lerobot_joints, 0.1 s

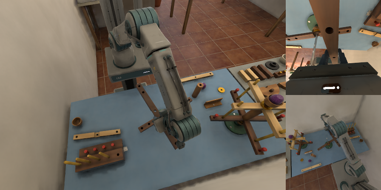R joints -15 48 -6 73 2 93 -5, 553 93 234, -54 -14 -83, 24 -97 1, 30. Torso joints 550. Base. Camera 767 -11 799, -53 9 -84, 24 97 -5
{"j1.pos": -14.9, "j2.pos": 48.1, "j3.pos": -6.2, "j4.pos": 73.1, "j5.pos": 1.8, "j6.pos": 93.1, "j7.pos": -4.8, "grip.pos": 27, "t1.pos": 550.5, "forward.pos": 0.0, "left.pos": 0.0, "turn_left.pos": 0.0}

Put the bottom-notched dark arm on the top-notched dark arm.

{"j1.pos": -18.1, "j2.pos": 45.7, "j3.pos": -5.1, "j4.pos": 72.2, "j5.pos": 1.9, "j6.pos": 96.7, "j7.pos": -3.1, "grip.pos": 0, "t1.pos": 550.5, "forward.pos": -0.1, "left.pos": 0.0, "turn_left.pos": 0.0}
